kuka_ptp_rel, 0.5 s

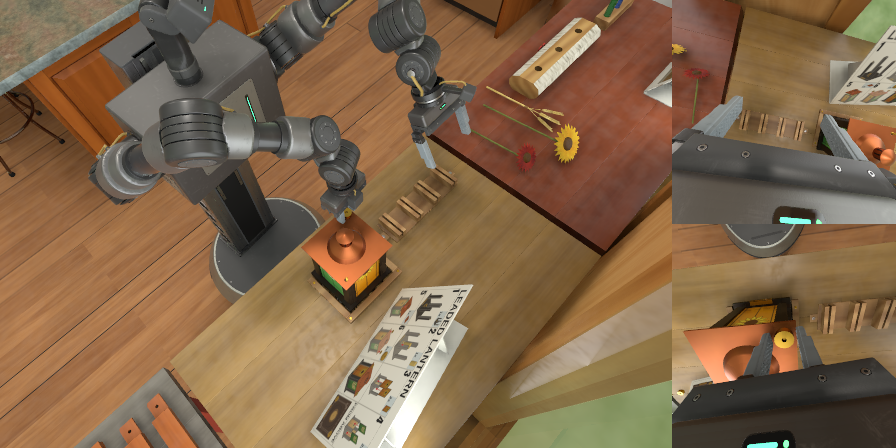R joints 135 -13 -129 96 -35 38 -159, 463 50 197, 0 0 -100, -5 100 0, 34. L joints 138 33 -116 104 -71 12 -25, 589 261 345, 47 0 -88, -6 -100 -3, 110. Torso joints 668. Base. Camera 854 -311 1142, -36 30 -88, 75 66 -8

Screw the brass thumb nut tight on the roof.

R: PTP_REL {A1 -0.07, A2 -0.02, A3 0.16, A4 -0.18, A5 -0.26, A6 0.10, A7 0.82}
R: GRIP(0.0)
